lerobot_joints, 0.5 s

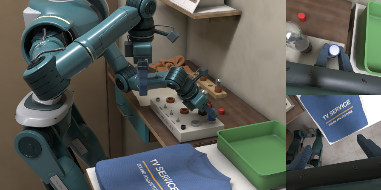R joints 103 76 -73 121 -70 113 -140, 331 -330 1119, 0 1 -100, 16 -99 -1, 110. L joints 33 -16 -43 78 -29 -97 64, 540 -19 881, 60 30 -74, 44 -90 -1, 23. Torso joints 400. Base. Camera 458 -1409 1567, -10 91 -41, 99 11 -1
{"right_j1.pos": 103.4, "right_j2.pos": 76.5, "right_j3.pos": -73.1, "right_j4.pos": 121.1, "right_j5.pos": -70.4, "right_j6.pos": 113.0, "right_j7.pos": -140.1, "right_grip.pos": 100, "left_j1.pos": 33.2, "left_j2.pos": -16.4, "left_j3.pos": -42.7, "left_j4.pos": 78.1, "left_j5.pos": -29.0, "left_j6.pos": -97.3, "left_j7.pos": 63.6, "left_grip.pos": 21, "t1.pos": 399.7, "forward.pos": 0.0, "left.pos": 0.0, "turn_left.pos": 0.0}

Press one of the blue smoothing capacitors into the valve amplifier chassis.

{"right_j1.pos": 103.3, "right_j2.pos": 76.5, "right_j3.pos": -73.1, "right_j4.pos": 121.1, "right_j5.pos": -70.5, "right_j6.pos": 112.9, "right_j7.pos": -140.1, "right_grip.pos": 100, "left_j1.pos": 33.2, "left_j2.pos": -16.5, "left_j3.pos": -42.6, "left_j4.pos": 78.0, "left_j5.pos": -28.9, "left_j6.pos": -97.5, "left_j7.pos": 63.5, "left_grip.pos": 35, "t1.pos": 400.2, "forward.pos": -0.2, "left.pos": 0.0, "turn_left.pos": 0.0}
